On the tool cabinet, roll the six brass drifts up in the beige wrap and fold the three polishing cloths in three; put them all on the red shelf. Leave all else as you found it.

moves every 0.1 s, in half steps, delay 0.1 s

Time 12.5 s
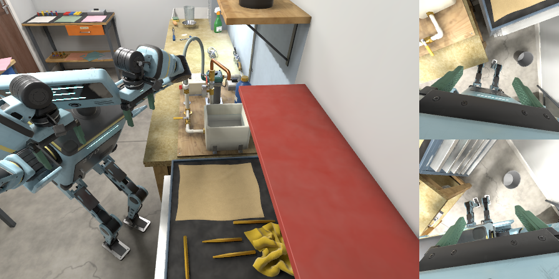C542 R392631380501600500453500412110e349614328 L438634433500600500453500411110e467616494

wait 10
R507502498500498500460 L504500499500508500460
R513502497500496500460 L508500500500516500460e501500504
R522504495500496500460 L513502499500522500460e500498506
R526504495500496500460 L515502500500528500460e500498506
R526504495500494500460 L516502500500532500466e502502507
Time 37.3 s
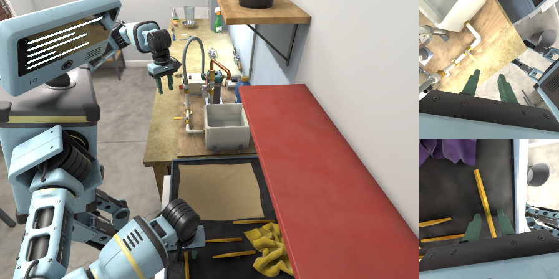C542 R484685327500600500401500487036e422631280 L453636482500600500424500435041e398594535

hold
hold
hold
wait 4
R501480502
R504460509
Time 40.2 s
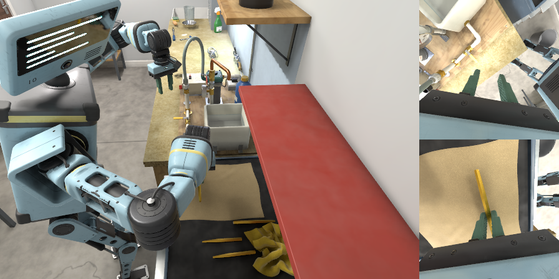C542 R492676391500600500400500493011e473614316 L453636482500600500424500435041e398594535

hold
R500506500
R500512500
R500520500
R500524500
R500526500
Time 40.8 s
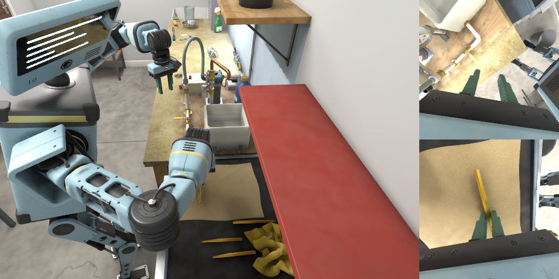C542 R492680391500600500400500493011e473615316 L453636482500600500424500435041e398594535

R500524500
R500518500
R500510500
hold
hold
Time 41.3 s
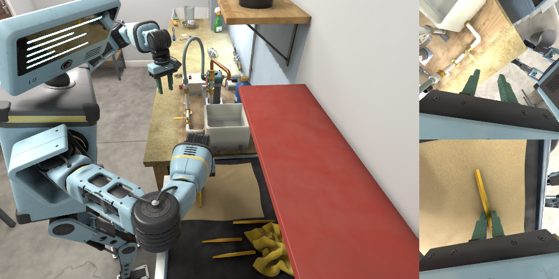C542 R492684391500600500400500493011e473617317 L453636482500600500424500435041e398594535

hold
R500500500500500500514
R500500500500500500513
hold
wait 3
R501480498500500500508
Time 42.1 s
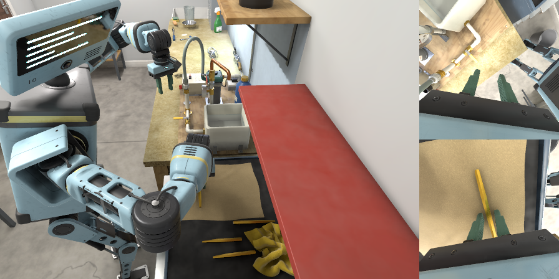C542 R492684391500600500400500493024e473617317 L453636482500600500424500435041e398594535

R502462494
R506460485500492500500
R509470475498484499500e487488480
R512480470499476498500e485490479
R512488470499470498500
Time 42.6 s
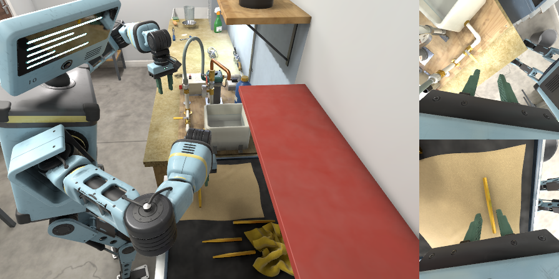C542 R494676386501600499402501482032e470614312 L453636482500600500424500435041e398594535

R513492468496468499500
R515496467496466499500
R516496465497466497500
R516496465497468497500
R514496464499468498500
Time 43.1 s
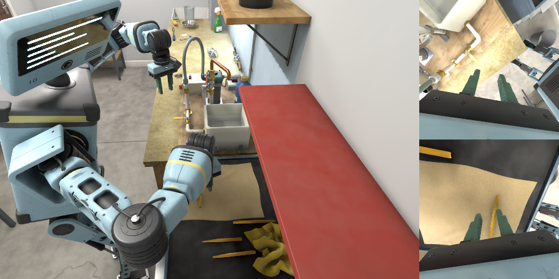C542 R497674377504600497412502452032e466615307 L453636482500600500424500435041e398594535

R514496464499468498500
R516496465497468497500
R515496467497468497500
R515496467497468497500
R516496465497468497500
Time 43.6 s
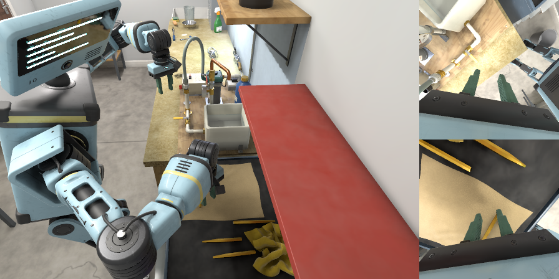C542 R501673367507600496431502428032e461617301 L453636482500600500424500435041e398594535

R514494464498468499500
R514494464498468499500
R516496465497468497500
R515496467497466497500
R513496466497466497500
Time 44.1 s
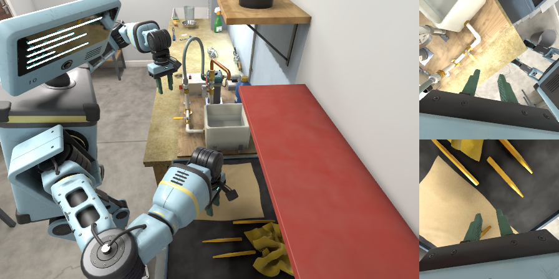C542 R506672357511599497457502410032e455619296 L453636482500600500424500435041e398594535

R513498466499468498500
R515498467499468498500
R517498465497468497500
R520500462497468495500
R521502458500470494500
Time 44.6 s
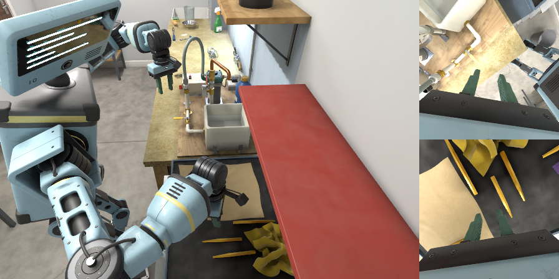C542 R510671348515599498486500401032e450621292 L453636482500600500424500435041e398594535

R520504462500472492500
R516504469500476494500
R514502477499482496500
R510502484499488496500
hold
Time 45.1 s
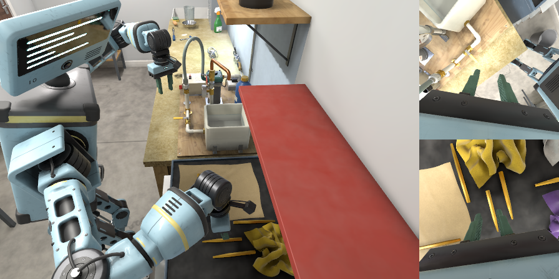C542 R514672340520598501506500400032e445622288 L453636482500600500424500435041e398594535

R501500498
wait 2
R500508500
R498516499
R496522499
R496526499
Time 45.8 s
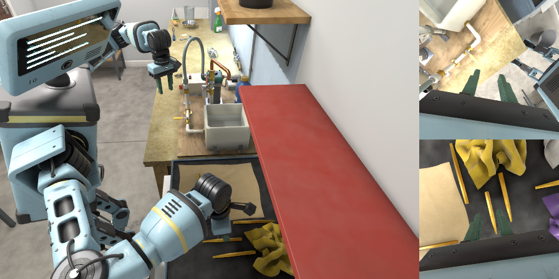C542 R514674340521598501507500400032e444623288 L453636482500600500424500435041e398594535

R497530497
R497530497
R496526499
R496522499
R498518499
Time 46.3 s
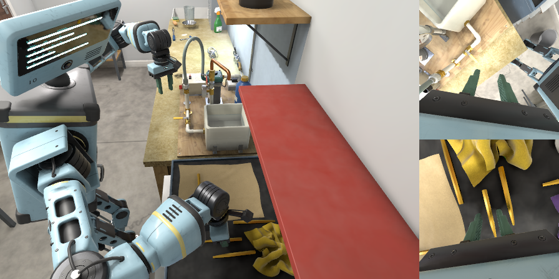C542 R513682339520598501507500400032e444624288 L453636482500600500424500435041e398594535

R498514499
hold
hold
hold
R502500501500500500468
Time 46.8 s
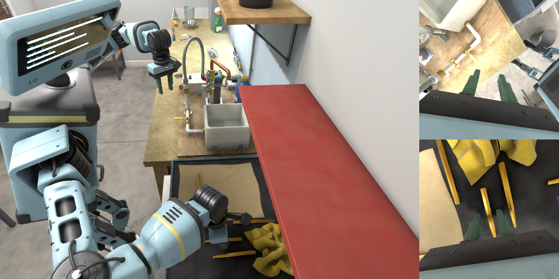C542 R513684339521598501507500400032e443624288 L453636482500600500424500435041e398594535

hold
R500500500
hold
hold
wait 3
R499482502
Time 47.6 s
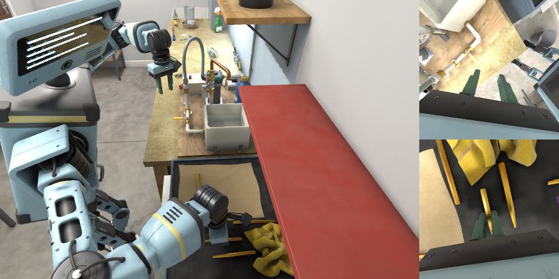C542 R513684339521598501507500400011e444624288 L453636482500600500424500435041e398594535

R498464506
R494460515500506500500
R492466523500514500500
R493478525500524500500
R493488525500532500500
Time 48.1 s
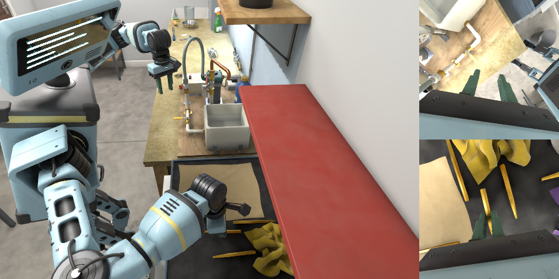C542 R512676343521598500499500400011e445623288 L453636482500600500424500435041e398594535

R493496527500534500500
R492496529500532500500
R490498528500532500500
R490498528500534500500
R490498530500534500500
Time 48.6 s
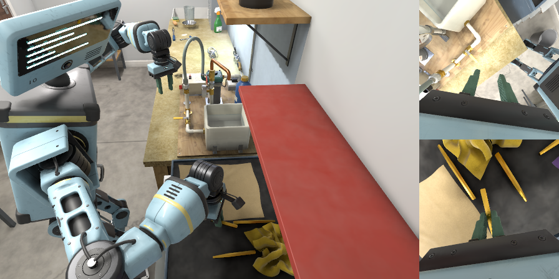C542 R509675351519598493465500406011e452621293 L453636482500600500424500435041e398594535

R490498530500534500500
R490498530500534500500
R492498531500534500500
R492498531500532500500
R490498530500532500500e526488526
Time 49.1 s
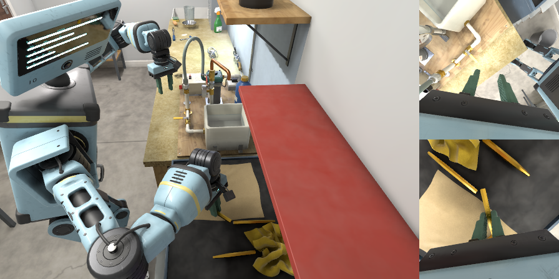C542 R507675359516598488440500420011e458620298 L453636482500600500424500435041e398594535

R490496530500534500500
R489496532500534500500
R489498532500534500500
R490498530498534499500
R490498530500534500500
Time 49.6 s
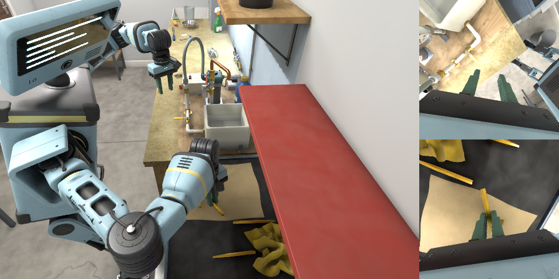C542 R504674368511598483416500446011e466618307 L453636482500600500424500435041e398594535

R490498530500532500500
R490498530500532500500
R490498530500534500500
R490498530500534500500e520490532
R489502532500532500500
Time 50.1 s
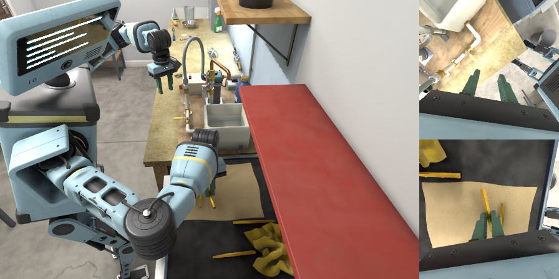C542 R501674376505598480403500475011e472617314 L453636482500600500424500435041e398594535

R490508539500528500500
R488518544500520500500
R491528541500512500500
R494538531500506500500
R496538515
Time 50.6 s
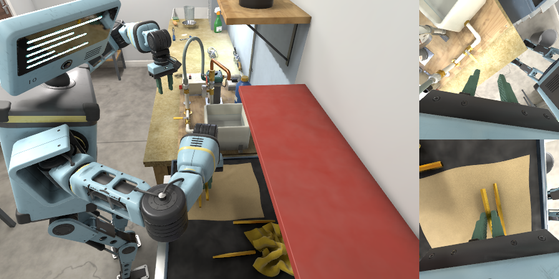C542 R499680387501598479400500492011e477618324 L453636482500600500424500435041e398594535

R499528504
R500514500
R500504500
hold
hold
R500500500500502500515
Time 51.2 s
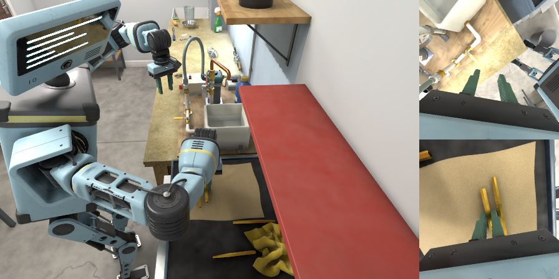C542 R498684387501598480400500492011e478620324 L453636482500600500424500435041e398594535

R500500500500502500506
hold
hold
hold
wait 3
R501480498500500500515
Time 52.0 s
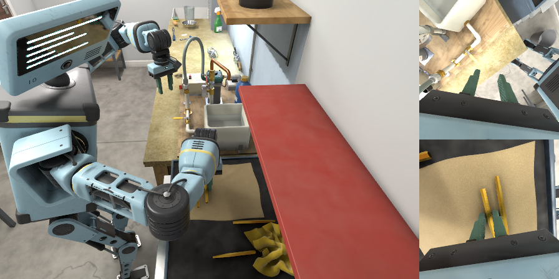C542 R498684387501598480400500493017e478620324 L453636482500600500424500435041e398594535

R502462494500498500500
R504462485500490500500
R507472473500482500500
R511482466500474500500
R514490462500468500500
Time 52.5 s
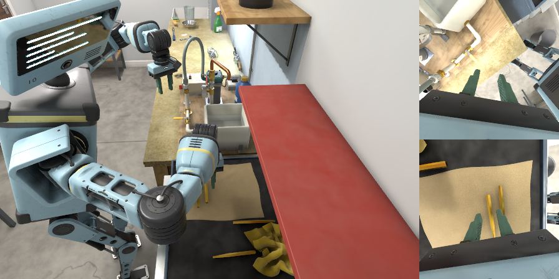C542 R500675382504598480402500481032e475617319 L453636482500600500424500435041e398594535

R514494462500466500500e480494468
R515496460500468500500
R515496458500468500500
R513496458500466500500
R513496458500466500500
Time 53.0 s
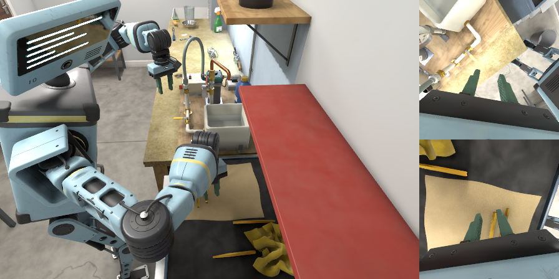C542 R504674371510598482413500451032e468617309 L453636482500600500424500435041e398594535

R515496458500468500500
R515496458500468500500
R515496460500466500500
R515496460500466500500
R513496458500468500500
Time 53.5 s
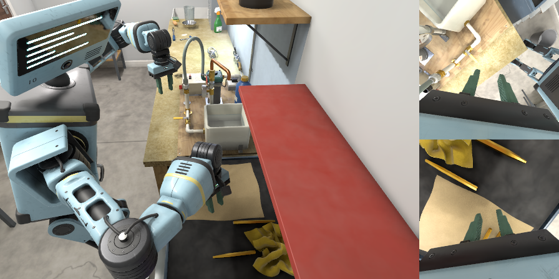C542 R508673360515598486433500426032e460619300 L453636482500600500424500435041e398594535

R513496458500468500500
R515496460500466500500
R515496460500466500500
R513496460500466500500
R513496460500466500500
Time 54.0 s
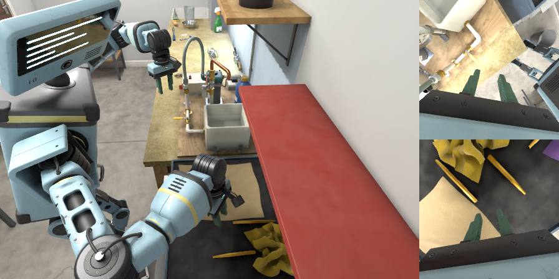C542 R512672349519598492459500409032e452621293 L453636482500600500424500435041e398594535

R513496460500468500500
R515496460500468500500
R515498460500466500500
R518502457500466500500
R520506456500468500500
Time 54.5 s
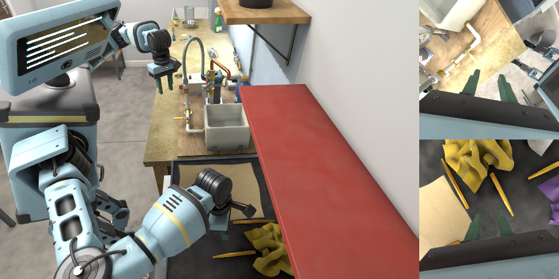C542 R516671338521598498490501401032e445622289 L453636482500600500424500435041e398594535

R521508460500472500500
R519508466500476500500
R515506473498482499500
R511504480498486499500
hold
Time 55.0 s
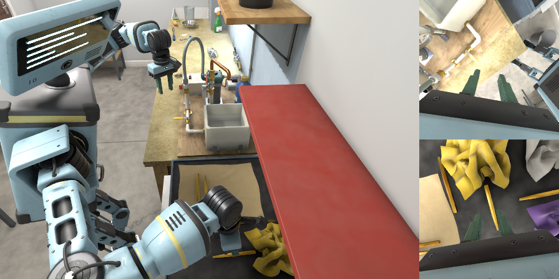C542 R520673329521598502511500401032e443623287 L453636482500600500424500435041e398594535

hold
R500500500
hold
R500502500
R500508500
R500516500
R502526501
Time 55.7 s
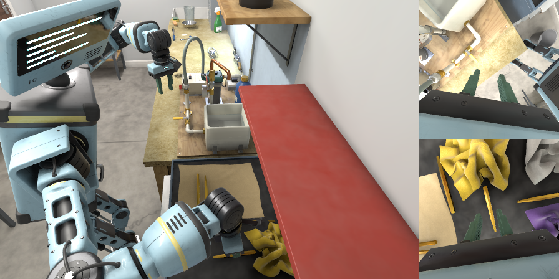C542 R521675329521598502511500401032e443623287 L453636482500600500424500435041e398594535

R502532499
R502534499
R502534499
R502526501
R502516501
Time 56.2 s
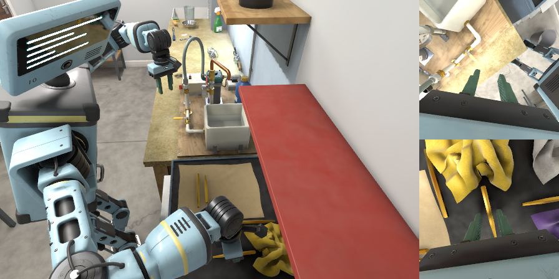C542 R521683328520598502511500401032e444623288 L453636482500600500424500435041e398594535

R500506500
hold
hold
hold
R500500500500500500468
hold
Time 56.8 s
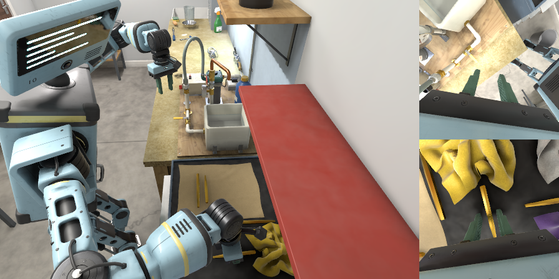C542 R521684328521598502511500401031e444623288 L453636482500600500424500435041e398594535

hold
hold
hold
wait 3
R498482501
R495466505
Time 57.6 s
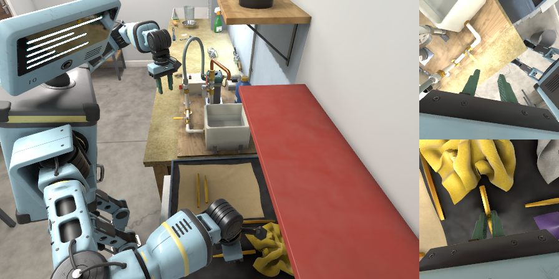C542 R521683329521598502511500401011e443623288 L453636482500600500424500435041e398594535

R491460512500506500500
R486464521500512500500
R487476527500520500500
R486488529500528500500
R485494531500532500500
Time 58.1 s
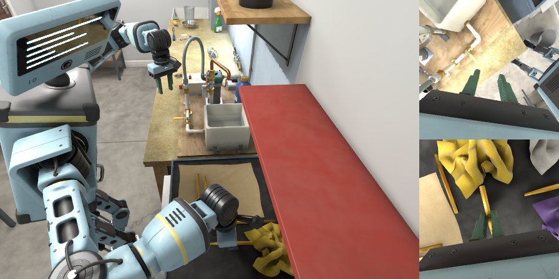C542 R518676334521598499497500400011e444623288 L453636482500600500424500435041e398594535

R485496533500532500500
R484496535500532500500
R486498538500532500500
R486498536500532500500
R484498535500532500500
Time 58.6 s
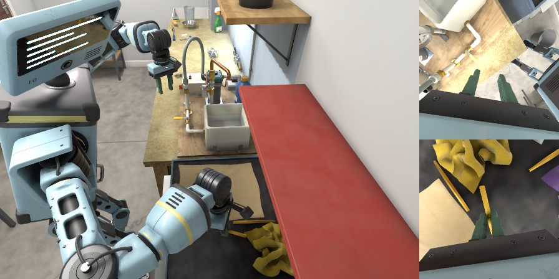C542 R514675344519598493467500406011e450622291 L453636482500600500424500435041e398594535

R484496535500532500500e525490515
R484496537500532500500e526488519
R484494537501532498500e524490519
R483498535500532500500
R484498535500532500500
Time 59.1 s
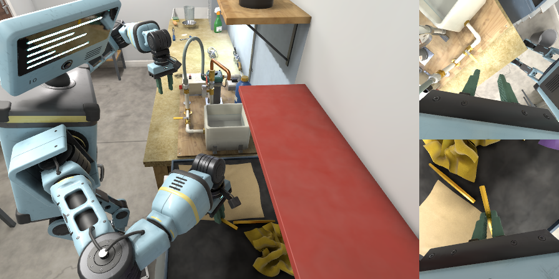C542 R509674353517598487440500420011e456620296 L453636482500600500424500435041e398594535

R484498535500532500500
R484496537500532500500
R484496537500532500500
R484498537500532500500
R484498537500532500500
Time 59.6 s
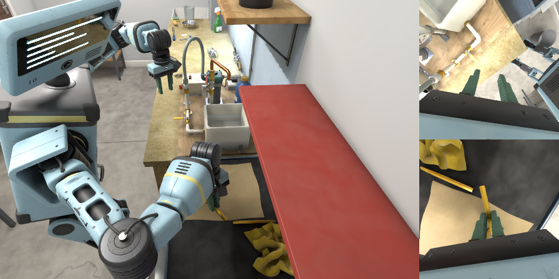C542 R505673363512598483418500442011e463618303 L453636482500600500424500435041e398594535

R482496537500532500500
R482496537500532500500
R484496535500532500500e522490527
R484498535500532500500e521488528
R484498537500532500500e522492533
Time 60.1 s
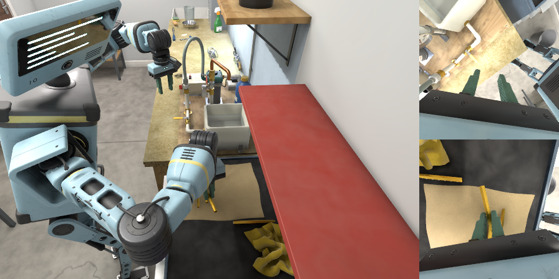C542 R500672373506598480405500470011e470616311 L453636482500600500424500435041e398594535

R484498537500530500500e519496528
R483506541500526500500e522496535
R484512545500520500500
R486522544500514500500
R489532534
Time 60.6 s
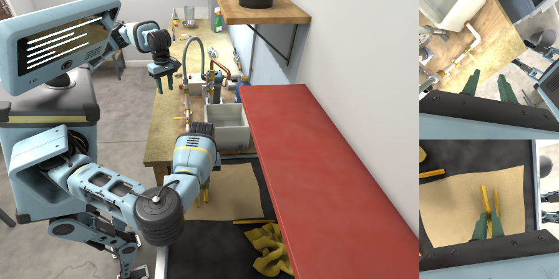C542 R496675385502598479400500492011e476616321 L453636482500600500424500435041e398594535

R495532519502502499500
R498526506
R500514500500500500500
R500504500
hold
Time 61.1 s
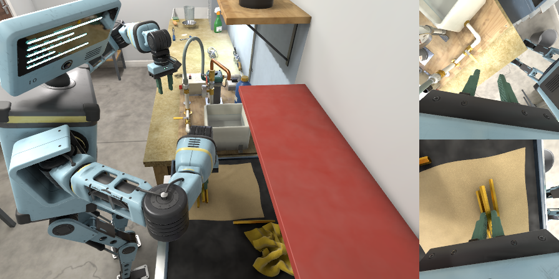C542 R495681387502598480400500493011e477618323 L453636482500600500424500435041e398594535

hold
R500500500500500500514
R500500500500500500508
hold
hold
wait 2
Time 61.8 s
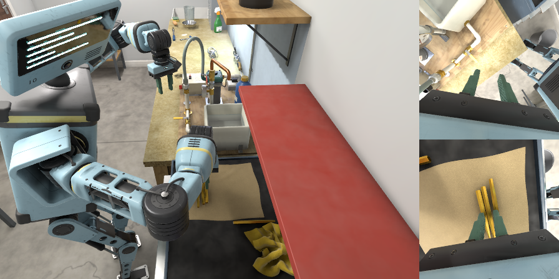C542 R495681387502598480400500492019e477618323 L453636482500600500424500435041e398594535

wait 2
R503480497500500500505
R508464492
R514468485498490499500
R517482482498480499500
R520490480497474497500
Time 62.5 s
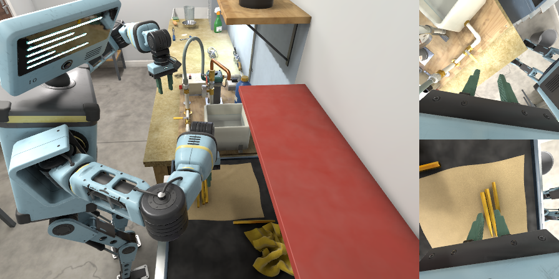C542 R497675385503598479401500487024e476616321 L453636482500600500424500435041e398594535

R520494478497470495500
R521496477497468497500
R523496475497468497500
R523496475495468497500
R523496475495468497500e488494482
